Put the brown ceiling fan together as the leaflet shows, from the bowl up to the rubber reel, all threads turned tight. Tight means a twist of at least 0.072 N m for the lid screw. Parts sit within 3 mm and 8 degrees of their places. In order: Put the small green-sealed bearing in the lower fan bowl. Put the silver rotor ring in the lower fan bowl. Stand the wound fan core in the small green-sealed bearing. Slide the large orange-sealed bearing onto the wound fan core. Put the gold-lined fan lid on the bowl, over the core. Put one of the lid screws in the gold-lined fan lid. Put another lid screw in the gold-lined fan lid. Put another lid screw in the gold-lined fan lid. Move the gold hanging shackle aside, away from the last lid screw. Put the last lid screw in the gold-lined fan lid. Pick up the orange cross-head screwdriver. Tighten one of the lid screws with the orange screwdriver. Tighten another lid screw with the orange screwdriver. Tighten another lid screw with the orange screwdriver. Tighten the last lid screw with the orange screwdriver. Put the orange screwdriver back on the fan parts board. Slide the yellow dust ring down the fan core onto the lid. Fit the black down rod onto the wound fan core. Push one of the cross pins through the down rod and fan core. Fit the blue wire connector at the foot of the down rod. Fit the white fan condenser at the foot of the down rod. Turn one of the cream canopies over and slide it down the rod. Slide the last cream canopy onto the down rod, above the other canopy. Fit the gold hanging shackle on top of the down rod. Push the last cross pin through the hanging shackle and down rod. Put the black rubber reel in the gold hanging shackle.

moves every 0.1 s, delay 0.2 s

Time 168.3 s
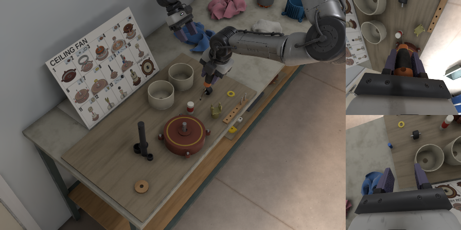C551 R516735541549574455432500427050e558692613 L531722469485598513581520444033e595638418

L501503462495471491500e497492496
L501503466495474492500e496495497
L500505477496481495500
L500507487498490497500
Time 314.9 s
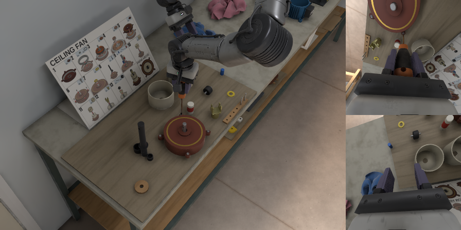C551 R516735541549575455432500427050e558692612 L507729466499600500410499544032e553636416

L501502500500551500500
L501502499500551500500
L501502500500552500500
L500502500499552500500
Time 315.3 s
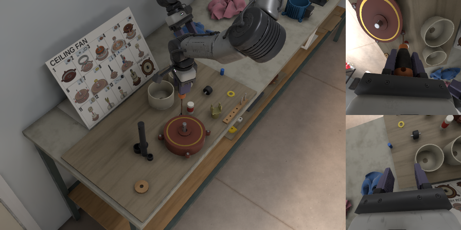C551 R516735541549575455432500427050e558692612 L507729466499600500467499594032e548632416

L501502500499551500500e482488502
L501502499500550500500
L500502499500547500500
L501502500499537500500
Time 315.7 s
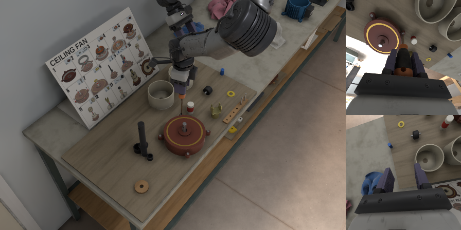C551 R516735541549575455432500427050e558692612 L507729466499600501542500591032e542628416

L501502500499526500500
L500502499500514500500
hold
L501502500
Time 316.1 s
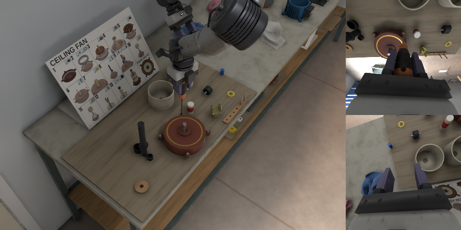C551 R516735541549575455432500427050e558692613 L507729466499600501580500561032e537624417

hold
hold
L500500500499498499500
L500499500499494499500
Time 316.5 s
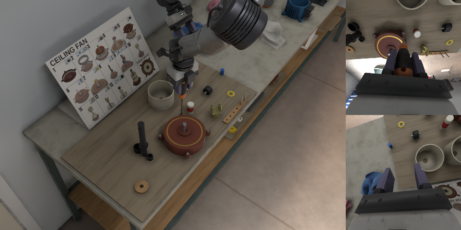C551 R516735541549575455432500427050e558692612 L507729466499600501580500560032e536623417

L501498499500487500500
L501499499500479500500
L500500500500466500500
L500500500500455500500
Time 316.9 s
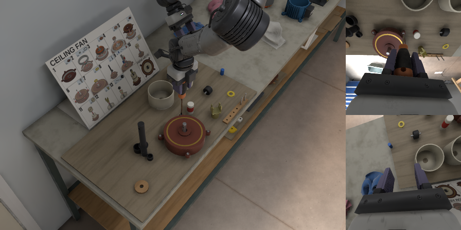C551 R516735541549575455432500427050e558692612 L507729465499600501571500571032e537624417

L501500500500449500500
L500500500500446500500
L500500500500446500500
L500500500500446500500
